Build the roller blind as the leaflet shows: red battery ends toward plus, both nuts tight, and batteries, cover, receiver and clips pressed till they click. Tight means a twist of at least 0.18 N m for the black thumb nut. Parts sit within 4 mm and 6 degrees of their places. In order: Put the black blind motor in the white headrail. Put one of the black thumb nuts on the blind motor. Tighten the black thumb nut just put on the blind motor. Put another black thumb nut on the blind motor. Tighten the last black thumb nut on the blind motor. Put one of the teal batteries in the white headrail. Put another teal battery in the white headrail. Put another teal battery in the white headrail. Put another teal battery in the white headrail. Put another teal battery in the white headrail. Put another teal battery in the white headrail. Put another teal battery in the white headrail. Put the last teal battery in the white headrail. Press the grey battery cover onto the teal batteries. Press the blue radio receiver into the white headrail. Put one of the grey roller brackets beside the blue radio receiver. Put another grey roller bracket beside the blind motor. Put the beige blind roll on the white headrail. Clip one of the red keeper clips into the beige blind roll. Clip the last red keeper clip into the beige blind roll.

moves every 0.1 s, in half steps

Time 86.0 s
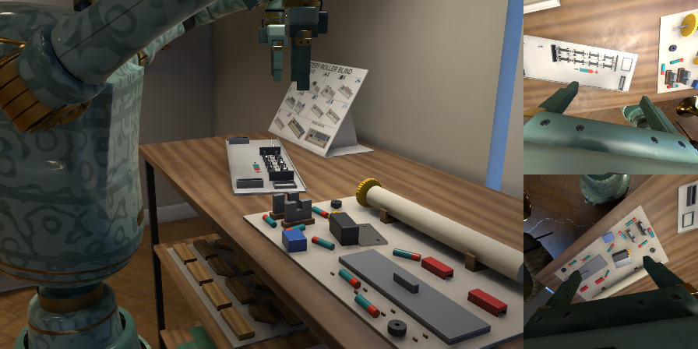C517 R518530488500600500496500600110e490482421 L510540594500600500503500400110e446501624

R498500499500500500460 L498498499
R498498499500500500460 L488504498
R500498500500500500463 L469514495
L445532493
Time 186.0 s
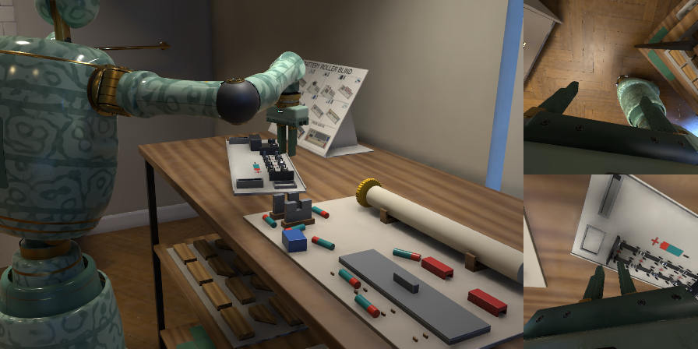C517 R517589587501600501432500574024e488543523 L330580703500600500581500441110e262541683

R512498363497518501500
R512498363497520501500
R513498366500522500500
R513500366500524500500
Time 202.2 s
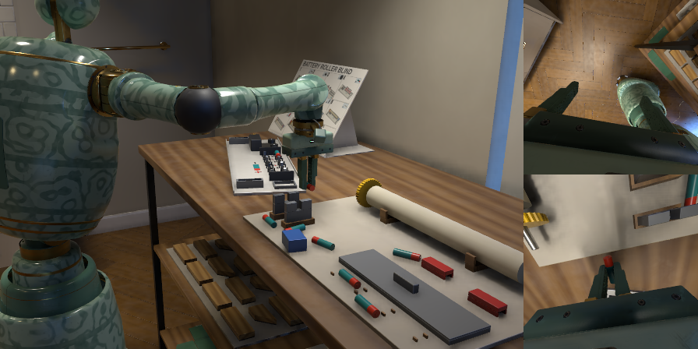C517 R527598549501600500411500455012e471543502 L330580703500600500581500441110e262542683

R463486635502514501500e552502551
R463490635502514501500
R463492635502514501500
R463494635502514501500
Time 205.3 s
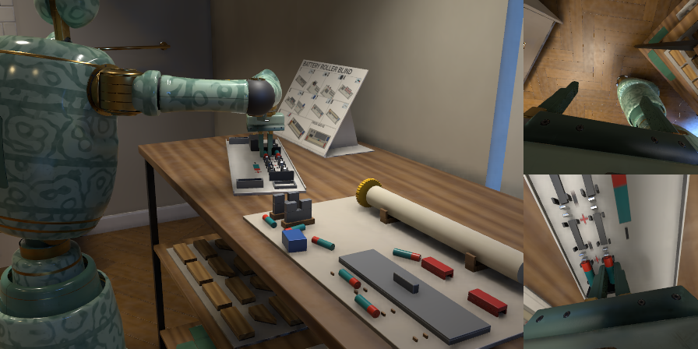C517 R502606646500600501401500488012e497548572 L330580703500600500581500441110e262541683

hold
R499502497
R499496497
R499494497
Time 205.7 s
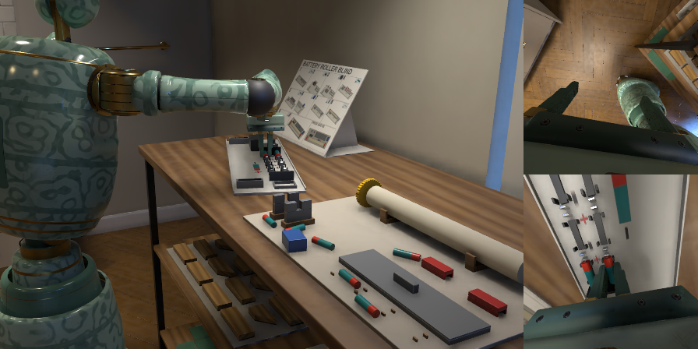C517 R502606646500600501401500488012e497548572 L330580703500600500581500441110e262541683

hold
hold
R499496497
R499498497500500500511
hold
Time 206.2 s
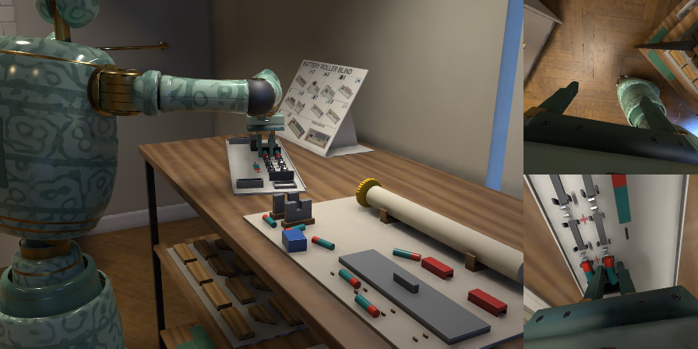C517 R502606645500600501401500488023e497548572 L330580703500600500581500441110e262541683

hold
R500500500
R500496500
R500478500
R501458494
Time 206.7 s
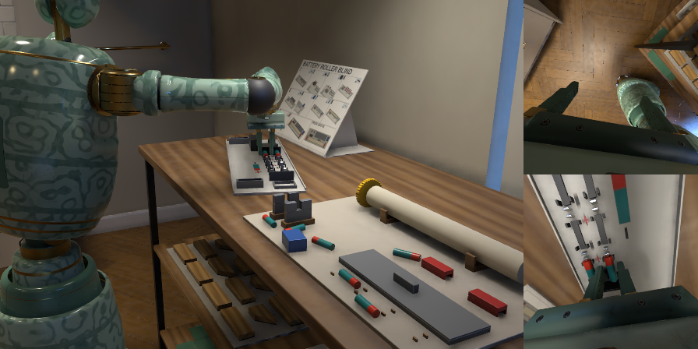C517 R502604645500600501401500488023e497548572 L330580703500600500581500441110e262541683

R506454464500496500500
R511460429500492500500
R519470397500488500500
R523476378500486500500
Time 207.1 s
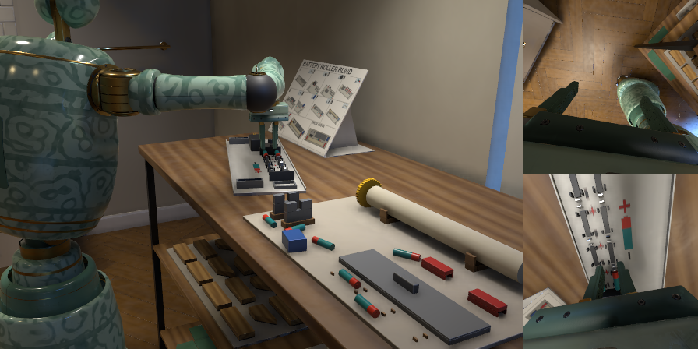C517 R505595629500600501402501482023e498544559 L330580703500600500581500441110e262541683

R523482369499486502500
R523484365497486501500
R524488363497484501500
R524490363500484500500
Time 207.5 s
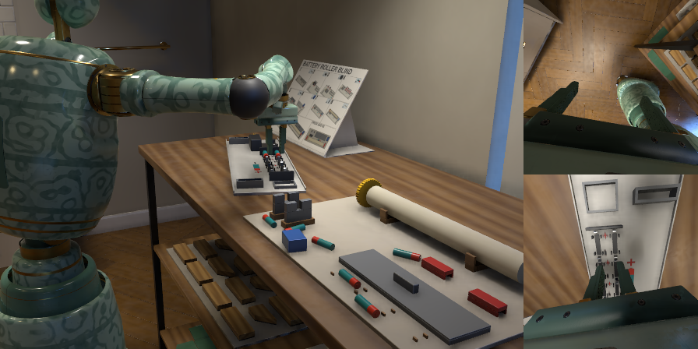C517 R510592602500600501404500471023e493542534 L330580703500600500581500441110e262541683

R524490363500484500500
R522492362497484501500
R524494363497484501500e439510410
R525494361498484499500e433512418
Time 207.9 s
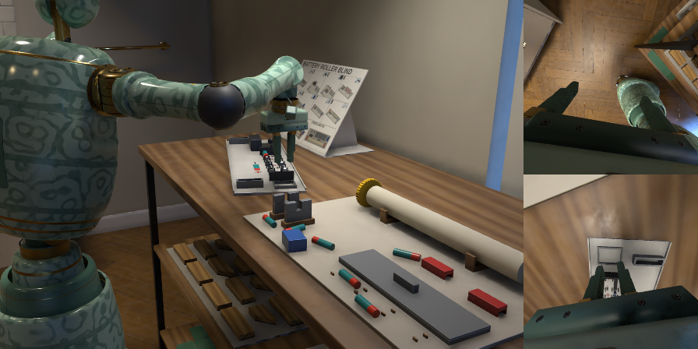C517 R515591574500600501408501460023e481543512 L330580703500600500581500441110e262541683

R525496361498484499500e431508426
R525498361498484499500e435498440
R525498361498484499500e435494447
R525500361497484501500e443490458
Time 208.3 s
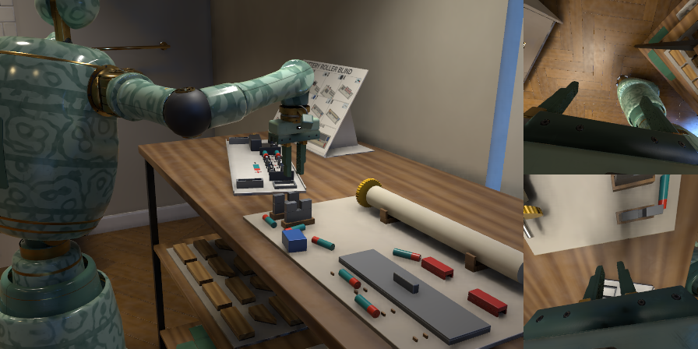C517 R520590545500600501413501450023e466544498 L330580703500600500581500441110e262541683

R525500361498484499500e448488465
R525504361498484499500e456486472
R527506362498484499500e468486480
R525508361498484499500e477488488
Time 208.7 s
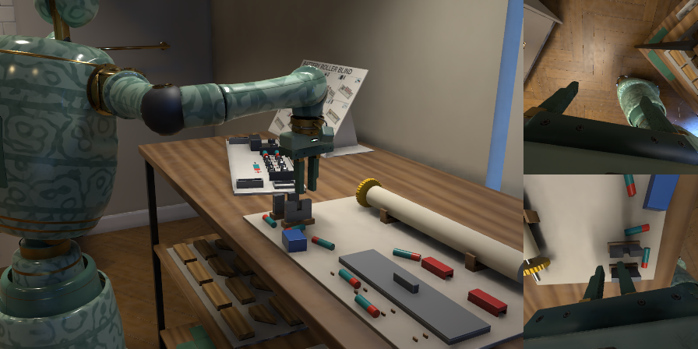C517 R525591517500600501420501440023e457541492 L330580703500600500581500441110e262541683

R526512364498484499500e485492494
R524516372498486499500e500494500
R520520388498488499500e507498504
R516524407498490499500
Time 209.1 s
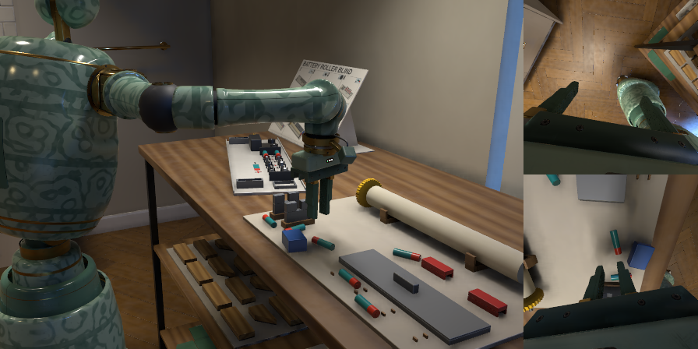C517 R529595492500600502426501433023e456540492 L330580703500600500581500441110e262541683

R513526439496492498500
R507524465
R503514486
R501504494
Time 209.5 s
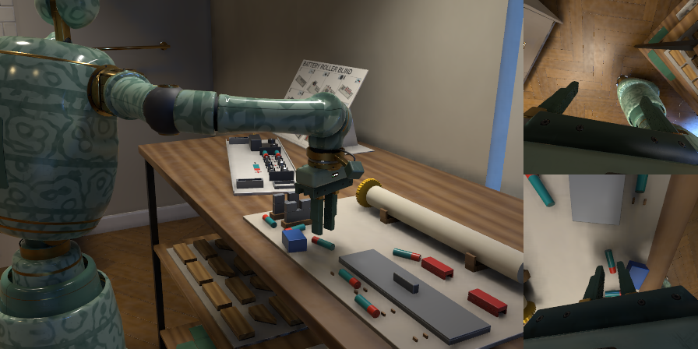C517 R531599486500600500428500431023e458541493 L330580703500600500581500441110e262541683

hold
R500500500500500500500
R500500500
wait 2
R500516500
R500534500
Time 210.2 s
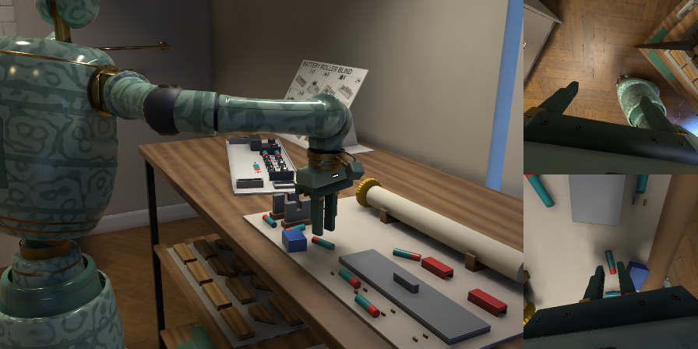C517 R531600486500600500428500431023e458542493 L330580703500600500581500441110e262541683

R500538500
R500528500
R500514500
hold
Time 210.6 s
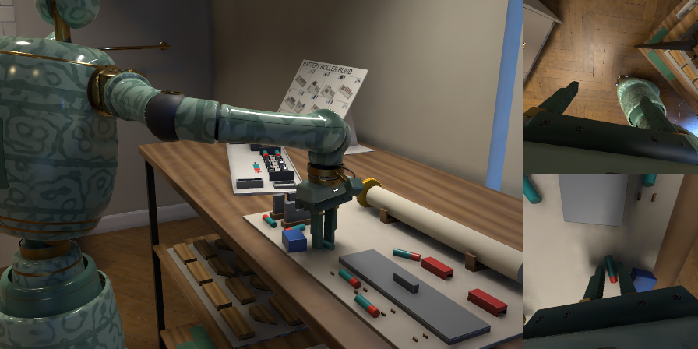C517 R531607486500600500428500431023e459545493 L330580703500600500581500441110e262541683

hold
R498500499500500500476
hold
hold
